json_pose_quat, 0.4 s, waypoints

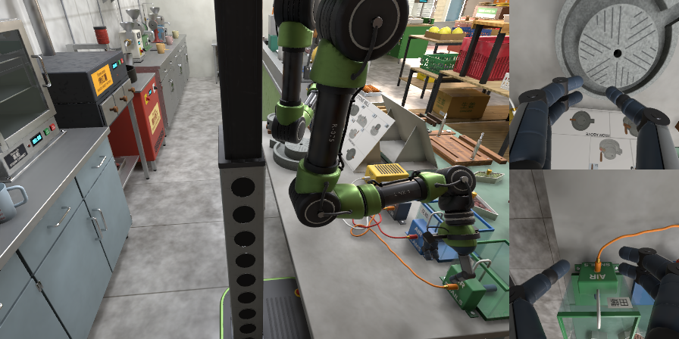R 387 -284 142, -1 0 -100, -7 100 0, 60, tips 0 -39 138, 12 38 139, -12 38 139. L 263 545 192, 0 0 -100, 0 100 0, 29, tips 0 24 145, 12 -22 147, -12 -22 147. Base. Camera -148 -756 764, 8 85 -52, 99 -10 -1
{"right": {"position": [0.387, -0.284, 0.142], "rotation": [0.004, 0.036, -0.999, 0.002], "gripper": 0.060, "thumb": [0.000, -0.039, 0.138], "index": [0.012, 0.038, 0.139], "middle": [-0.012, 0.038, 0.139]}, "left": {"position": [0.263, 0.545, 0.192], "rotation": [0.001, 0.000, -1.000, 0.001], "gripper": 0.029, "thumb": [0.000, 0.024, 0.145], "index": [0.012, -0.022, 0.147], "middle": [-0.012, -0.022, 0.147]}, "base": [0.000, 0.000, 0.000]}

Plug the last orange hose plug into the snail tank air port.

{"right": {"position": [0.335, -0.289, 0.156], "rotation": [0.006, 0.033, -0.999, 0.001], "gripper": 0.061}, "left": {"position": [0.263, 0.546, 0.192], "gripper": 0.028}}
